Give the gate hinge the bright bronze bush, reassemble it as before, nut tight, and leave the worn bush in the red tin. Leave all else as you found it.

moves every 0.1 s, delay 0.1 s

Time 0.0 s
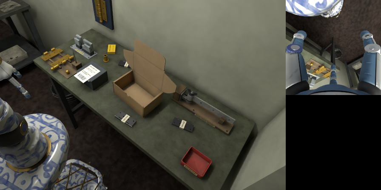C552 R365667386500600499409500542142t500418647i571541647m429541647e394556328

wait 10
B502496500
B506485500
B511471500
B516458500
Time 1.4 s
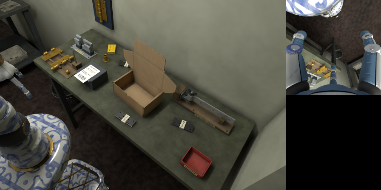C552 R369667386500600499409501542142t500418647i571541647m429541647e397556328

B520450500
B521446501
B521446501
B519451500
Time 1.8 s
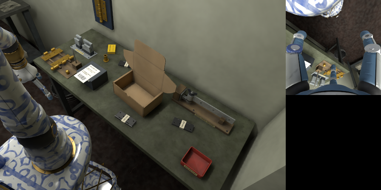C552 R392667384500600499409500542142t500418647i571541647m429541647e418556326

B516461500
B510474500
B505488500
hold
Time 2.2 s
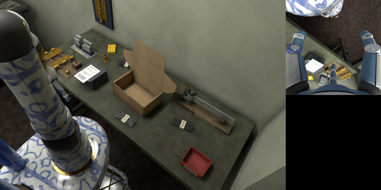C552 R408667383500600499409500542142t500418647i571541647m429541647e437556325

hold
hold
hold
hold
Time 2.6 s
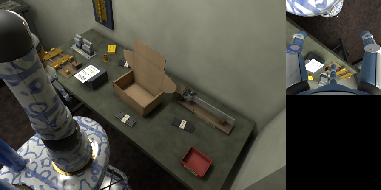C552 R408667383500600499409500542142t500418647i571541647m429541647e437556325

hold
R512497500500508500500t500505500i496498500m504498500
R524494499500517500500t500510500i491495500m509495500
R537491498500525500500t500511500i490494500m510494500
R544490498500530500500t500510500i491495500m509495500
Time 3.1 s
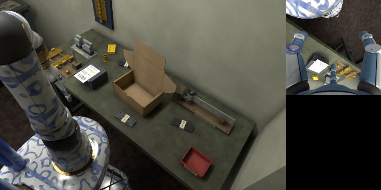C552 R413666383500600499415500552137t500423647i566538647m434538647e438556322

R550489497500534499500t500507500i491495500m509495500
R552487496500536499500t500506500i491495500m509495500
R553486495500537499500t500505500i491495500m509495500
R553486494500537499500t500506500i491495500m509495500
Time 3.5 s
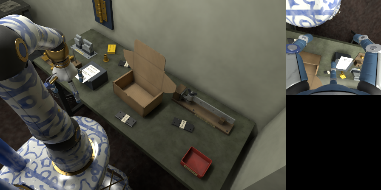C552 R432661382499600500448500586112t500435647i555532647m445532647e438556313

R554486494499537499500t500507500i491494500m509494500
R554486493499537499500t500508500i492495500m508495500
R554487493500537499500t500508500i496498500m504498500
R553487493500537498500t500508500i497499500m503499500
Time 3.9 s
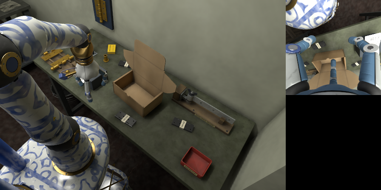C552 R455655380499600500500500600090t500443647i544525647m456525647e437557310

R553487493499537498500t500499499i496498499m504498499
R554487493499537499500t500508499i483490497m517490497
R554488493500537499500t500502500i500500499m500500499
R554488493500537499500t500508500i496498500m504498500
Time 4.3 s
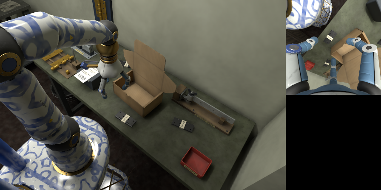C552 R477650378499600500551501586076t500448646i537522646m463522646e438556314

R554489493500537499500t500500501i508505501m492505501
R555490493499537499500t500499500
R555491494499537499500t500498500
R554492496500537499500
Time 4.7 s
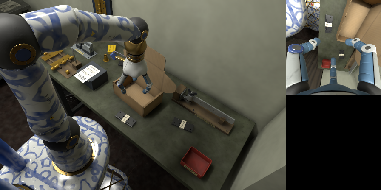C552 R499645375499600500588501547076t500453647i539523646m461523646e444556322

R554493497500537498500
R555495497500537498500i501500500m499500500
R556497499500537499500
R555499501500537499500
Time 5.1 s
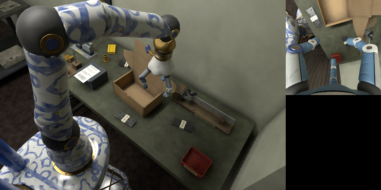C552 R522642374499600500600501495079t500452647i541524646m459524646e456558333

R555502504500536499500
R554505506500536499500
R552510510500536499500
R548514513500535499500
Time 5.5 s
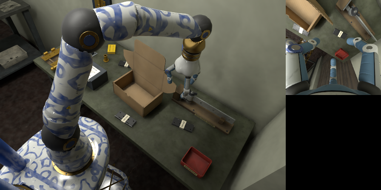C552 R545643375499600500583501444080t500452647i541524646m459524646e472565345

R540517516500531498500
R533517516500527498500
R525515515501522499500
R519513512501517499500
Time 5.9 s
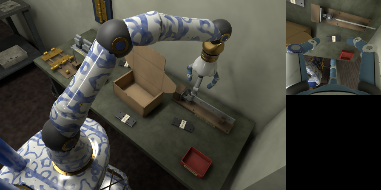C552 R562649381499600499550500413080t500452647i541524646m459524646e486578355

R511508507500509499500
R504502503500503499500
hold
hold
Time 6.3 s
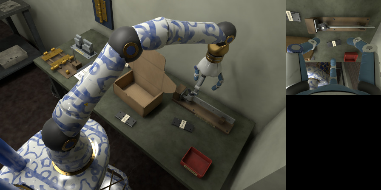C552 R568652385500600500535500406080t500452647i541524646m459524646e491583358

R497507500499503500500
R494515500497506500500
R492521500495508499500
R492524500495510498500
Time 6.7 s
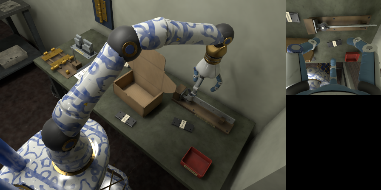C552 R566655385500600498531498405080t500452647i541524646m459524646e490583359

R492524500495510498500
R493522500495508499500
R494517500496507499500
R495513500497505499500
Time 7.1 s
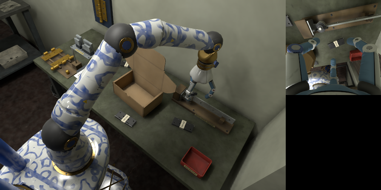C552 R563665384501600491518490402080t500452647i541524646m459524646e488584364

R497507499499503499500
hold
hold
hold
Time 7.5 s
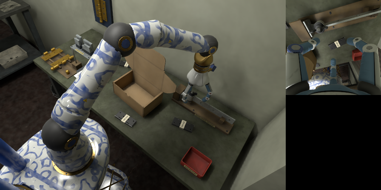C552 R562669384502599488513488402080t500452647i541524646m459524646e487585366

R503507497
R506514493
R509516493
R511514495
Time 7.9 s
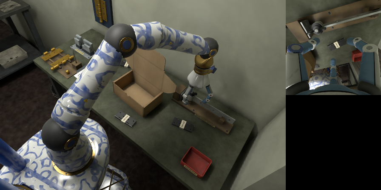C552 R563672383502599488513488402080t500452647i541524646m459524646e488586366

R512509498
R512504501500500500500
R510500504
R509500506
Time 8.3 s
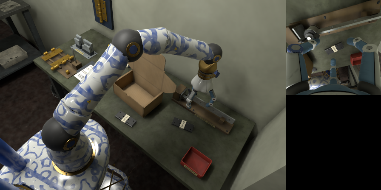C552 R568676382501599488513488402079t500452647i541524646m459524646e492591366

R509500508
R508500510
R505500514
R501500518t500496500
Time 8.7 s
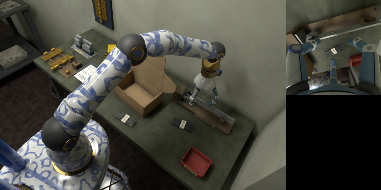C552 R571676385502599488513488402078t500455647i541524646m459524646e495595367

R493500519
R486500517t500495500
R479499508
R476499498t500496500
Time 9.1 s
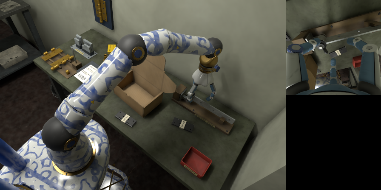C552 R569676391502599488513488402079t500453646i541524646m459524646e494596369

R479499487
R487499480t500499500
R500499476t500501500
R510499477t500503500
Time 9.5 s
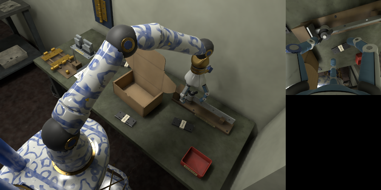C552 R561676387502599488512488401083t500447646i541524646m459524646e487588368

R519499485t500505500
R524500495t500506500
R525500507t500506500
R520500516
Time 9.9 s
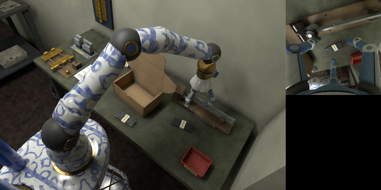C552 R567675382501599488513488402081t500450647i541524646m459524646e492590366

R509500523
R497500525
R485500520t500496500
R478500512
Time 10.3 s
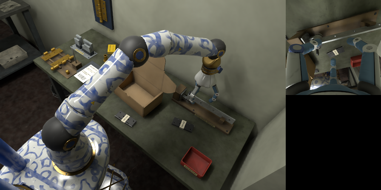C552 R571675389501599488513488402076t500457646i541524646m459524646e496597368

R476500500t500495501
R478499490t500495501
R487499480
R497499475
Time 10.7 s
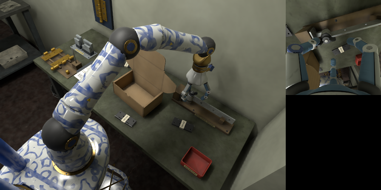C552 R562675390502599488512488401080t500451647i541524646m459524646e488590369

R509499477
R518499483t500503499
R523500494t500505499
R526500504t500505499
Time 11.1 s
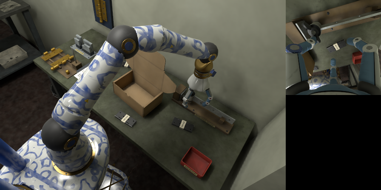C552 R564675382501599488513488402082t500448647i541524646m459524646e490588366

R520500515t500505500
R511500523
R498500525
R488500522t500496500
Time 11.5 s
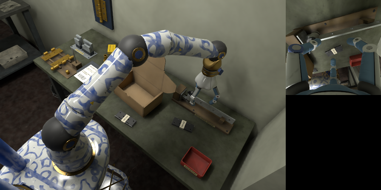C552 R572675386501599488513488402077t500457646i541524646m459524646e496596367

R480500513t500495501
R476500503t500494501
R478499491
R484499481t500497500
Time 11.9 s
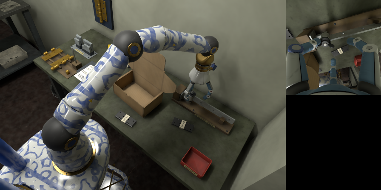C552 R565675392502599488512488401079t500453647i541524646m459524646e491592370

R495499476
R506499476t500501500
R516499482t500503500
R523499491t500505499
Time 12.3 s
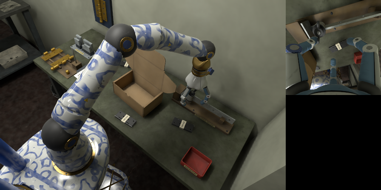C552 R562675384502599488513488401083t500447647i541524646m459524646e488587367

R525500503t500506499
R522500513
R512500521t500502500
R501500525
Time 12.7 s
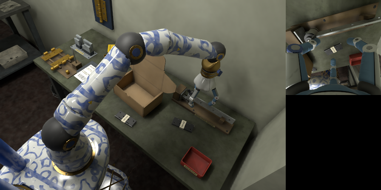C552 R571675383501599488513488402078t500454646i541524646m459524646e495594366

R489500523t500497501
R481500516t500496501
R476500505t500495501
R477499494t500496500
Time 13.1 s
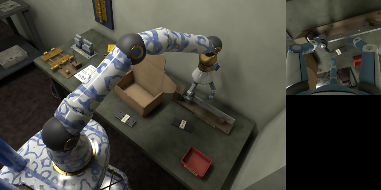C552 R568675392502599488512488402078t500455646i541524646m459524646e493595370

R483499483t500497500
R492499476
R504499476
R515500480t500503500
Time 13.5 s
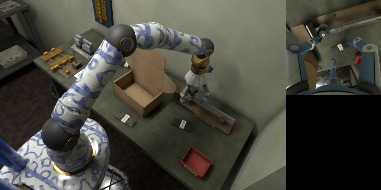C552 R561674386502599488512488401082t500448647i541524646m459524646e487587368

R523500489t500504500
R525500500t500505500
R521500512t500504500
R515500520t500503500
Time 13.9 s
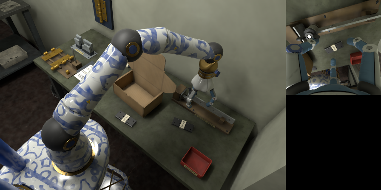C552 R568674382501599488513488402080t500451647i541524646m459524646e493591366

R502500524t500501500
R491500523t500499500
R482500515
R477499506
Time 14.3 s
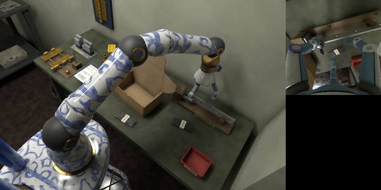C552 R570674390501599488513488402079t500453647i541524646m459524646e495596369

R477499494
R481498486
R490490489
R497482497
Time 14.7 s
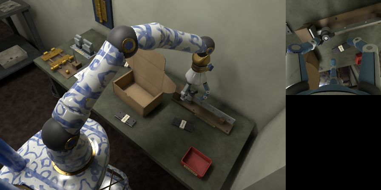C552 R561674389502599488513488402080t500452647i541524646m459524646e487588369

R501486501
hold
R500500500
hold
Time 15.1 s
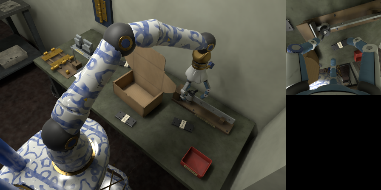C552 R561669388502599488513488402080t500452647i541524646m459524646e486586368

R501500502
R505499510503500501500
R509499518507500501500
R510500521508500501500
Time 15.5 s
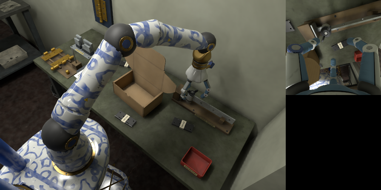C552 R562669390501599490513490401080t500452647i541524646m459524646e487587368

R509501520508500501500
R506501512505500500500
hold
hold
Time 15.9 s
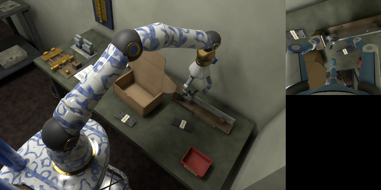C552 R565670398500600499513499401080t500452647i541524646m459524646e492591368

hold
R500504500500501500500t500503500i498499500m502499500
R500507500500502500500t500508495i493496495m507496495
R500509500500502500500t500512490i490494490m510494490
